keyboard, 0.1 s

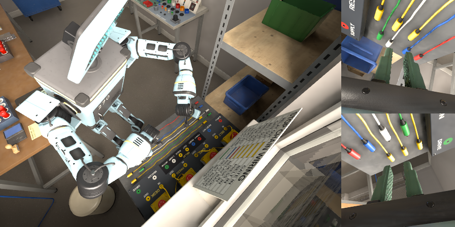R -195 878 216, -42 82 -38, 51 -13 -85, 20. L 157 890 518, 47 80 38, -80 20 57, 20. Base. Camera 983, -1 87 50, 100 1 0

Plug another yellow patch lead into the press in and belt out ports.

R> a10 f11 s1 k1 q1 j3 L> a4 f9 w1 i3 e2
